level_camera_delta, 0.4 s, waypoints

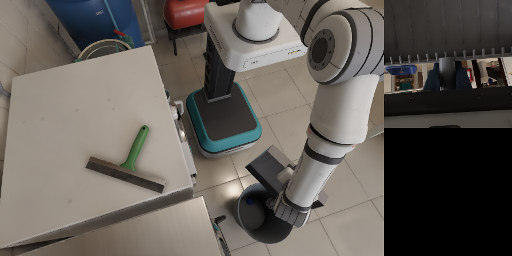R 358 667 136, 54 65 54, -66 -7 74, 22. Camera 1436, -2 91 41, 100 2 0

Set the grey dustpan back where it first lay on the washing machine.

R432369554492508519478
